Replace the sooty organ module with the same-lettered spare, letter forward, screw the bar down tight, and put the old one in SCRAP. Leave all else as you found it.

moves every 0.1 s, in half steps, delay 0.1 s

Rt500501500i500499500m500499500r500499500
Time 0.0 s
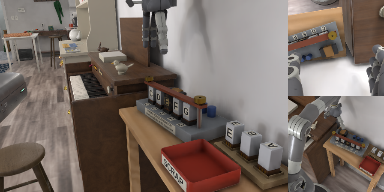C518 R511522459500600500486500599152t500408676i530590678m500590678r470590678e429426410

R501500491500510500500t500509500i500491500m500491500r500491500
R504500476500524500500t500512500i500488500m500488500r500488500
R507498457500544500500t500511499i500489499m500489499r500489499
R507498441500560500500t500508499i500490499m500490499r500490499
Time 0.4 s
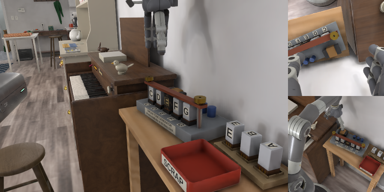C518 R512522454500600500505500600136t500419676i530578678m500578678r470578678e428426408

R510498430500570500500t500507500i500489500m500489500r500489500
R509498427500572500500t500507500i500488500m500488500r500488500
R509498427500572500500t500507500i500488500m500488500r500488500
R510498430500574500500t500507499i500488500m500488500r500488500
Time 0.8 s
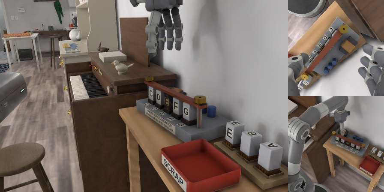C518 R514522438500600500557500582115t500427676i530565678m500565678r470565678e425424405

R510500430500572500500t500508499i500488500m500488500r500488500
R508498432500570500500t500508499i500488500m500488500r500488500
R506498442500558500500t500509500i500488500m500488500r500488500
R505500458500542500500t500510500i500488500m500488500r500488500
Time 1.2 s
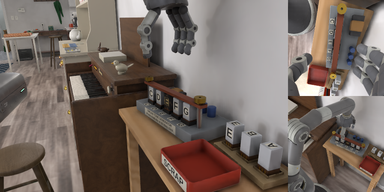C518 R516521424500600501590499543092t500435676i530551678m500551678r470551678e424423403

R504500476499524502500t500511500i500490500m500490500r500490500
Rt500511500i500495500m500495500r500495500
Rt500511500i500497500m500497500r500497500
Rt500512500i500498500m500498500r500498500
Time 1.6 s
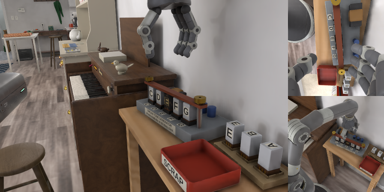C518 R516521421500600500594500533072t500447676i530542678m500542678r470542678e424423402

Rt500501500
Rt500509499i500494499m500494499r500494499
Rt500505500i500499500m500499500r500499500
R502502497500514500500t500505500
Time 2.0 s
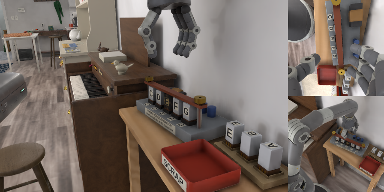C518 R516521421500600500594500534060t500455675i530538678m500538678r470538678e424423402

R507506490500536500500t500506500i500499500m500499500r500499500
R511508483500560500500t500501500i500502500m500502500r500502500
R515510476500582500500
R517512473500596500500i500502500m500502500r500502500
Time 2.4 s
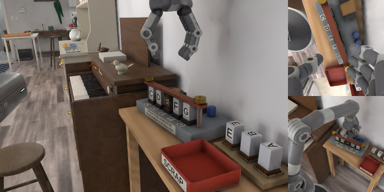C518 R518523417500600500600500490059t500458676i530540678m500540678r470540678e426424403

R517512473500600500500
R517512473498600499500
R517512473498600499500
R517514473501600498500
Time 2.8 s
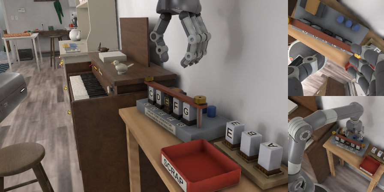C518 R522526411499600500564500423060t500457676i530541678m500541678r470541678e429426406

R517514473501600498500
R517512473500600500500
R519512474498602499500
R519512474498600499500
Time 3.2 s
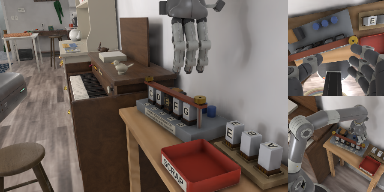C518 R527529405500600500492500400060t500457676i530541678m500541678r470541678e433428409

R517514473500600500500
R517514473500600500500
R517514473500600500500
R516514475500600500500
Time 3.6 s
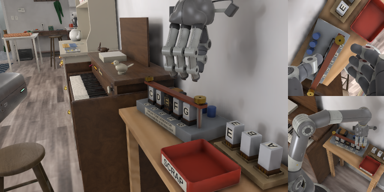C518 R530532399500600500425500434060t500457676i530541678m500541678r470541678e438432413

R517514473498600499500
R515518476498598499500
R510526480500596500500
R509528487500580500500
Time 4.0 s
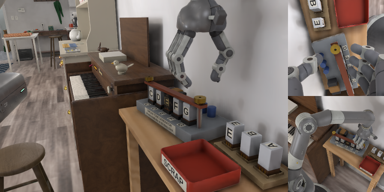C518 R534536394500600500400500504060t500457676i530541678m500541678r470541678e443438419

R505526492498558499500
R501518498498532499500
R500506500500512500500
hold
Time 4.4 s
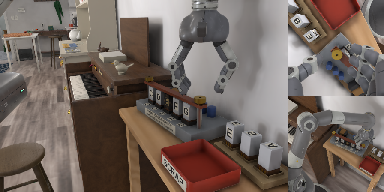C518 R534540393500600500406500533060t500457676i530541678m500541678r470541678e445441422

R498500499
hold
Rt500501500i500499500m500499500r500499500
R502508501t500509500i500491500m500491500r500491500
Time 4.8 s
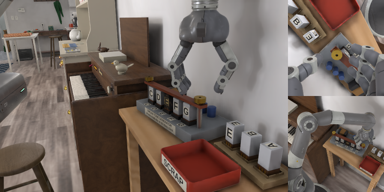C518 R534540393500600500406500533060t500457676i530541678m500540678r470541678e445441422

R502522501t500512500i500488500m500488500r500488500
R501530503t500512500i500488500m500488500r500488500
R499530502t500512500i500488500m500488500r500488500
R500520500t500512500i500489500m500489500r500489500
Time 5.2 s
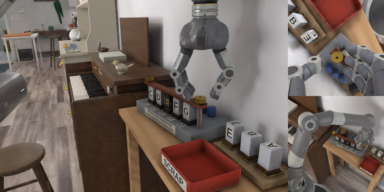C518 R534546394500600500406500533035t500470676i530527678m500527678r470527678e447443423

R500508500t500505500i500498500m500498500r500498500
Rt500501499
Rt500505497i500500499m500497498r500500499
Rt500512495i500495498m500493498r500495498
Rt500512495m500492498
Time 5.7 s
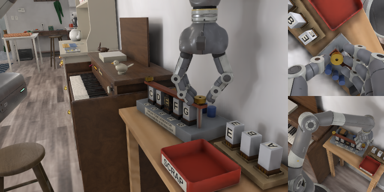C518 R534547394500600500406500533027t500476675i530524677m500526678r470524677e447443423

R500500500500496500500t500513495i500493498m500489497r500493498
R500500500500488500500t500512496i500495499m500488497r500495499
R500500500501474498500
R499500502501458498500i500498500m500487497r500498500
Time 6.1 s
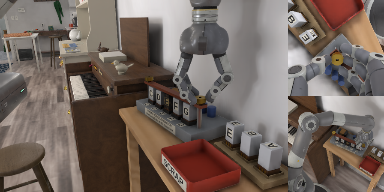C518 R535547394500600500404500526025t500478674i530517675m500527678r470517675e447443422

R499500502500456500500t500512496i500498500m500486497r500498500
R499500502500468500500
R499500502500482500500t500513496
Ri500499500m500485496r500499500
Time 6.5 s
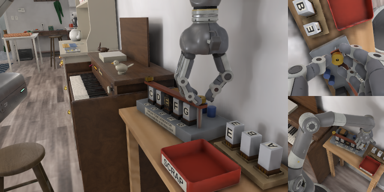C518 R535547394500600500400500499025t500478674i530514675m500526678r470514675e446441420

Ri500499500r500499500
Rt500513495
R500500500500500500500
R499500502500482500500
R499500502500454500500t500512496
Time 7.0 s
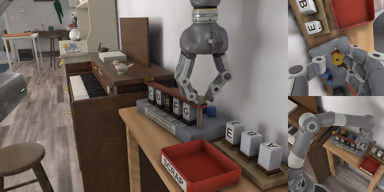C518 R535547394500600500400500495025t500478675i530514675m500527678r470514675e446441419

R499500502500430500500t500511496
R498500503500410500500
R496500502501400498500i500501500r500501500
R496500502501398498500
